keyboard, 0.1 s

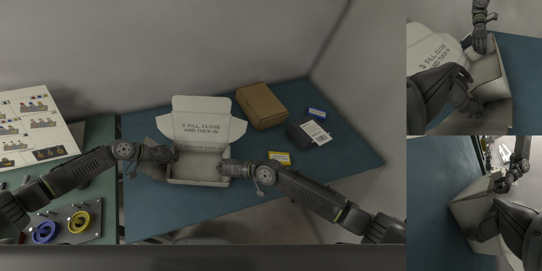R 92 680 290, -12 87 48, -99 -12 -4, 21, tips 13 20 105, 17 54 105, 3 55 105, -10 50 103, -24 51 92. L -130 647 297, 22 97 -1, -92 21 -33, 18, tips 11 -18 90, 14 -61 91, 5 -37 57, -9 -34 51, -18 -34 46. Base. Head 0 56. Camera 703, 0 83 56, 100 0 0

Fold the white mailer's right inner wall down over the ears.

R> x2 middle 0 1 0 L> a4 r17 w1 i1 e1 z22 thumb 0 4 6 index 0 -5 7 middle 0 0 1
